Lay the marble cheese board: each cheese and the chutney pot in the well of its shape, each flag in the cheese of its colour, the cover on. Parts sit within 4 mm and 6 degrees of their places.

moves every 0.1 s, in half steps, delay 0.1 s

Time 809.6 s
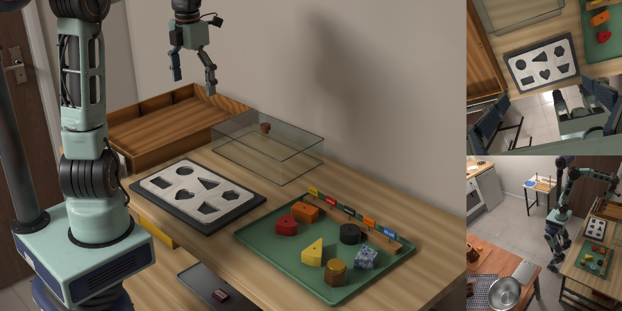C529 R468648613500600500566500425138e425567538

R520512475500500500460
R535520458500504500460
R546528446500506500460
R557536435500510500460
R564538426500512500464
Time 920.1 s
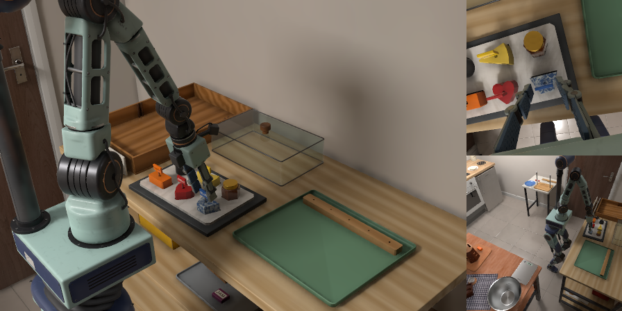C529 R471710585517597520571502429050e430567538

Re513500491
hold
R500500500e515500490
Re517500487
hold
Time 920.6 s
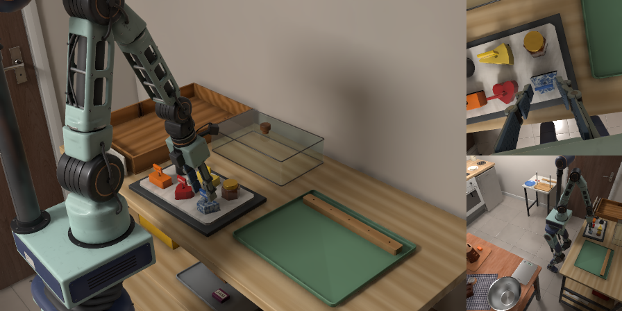C529 R471710585517596520571502429050e433567535

Re512502491
hold
Re517502489
hold
Re517502487
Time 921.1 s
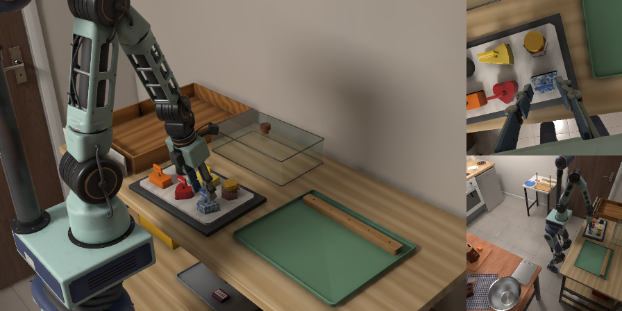C529 R471710585517596520571502429050e436567533

hold
R500500500e520502486
Re524504484
Re522504485
Re522504485
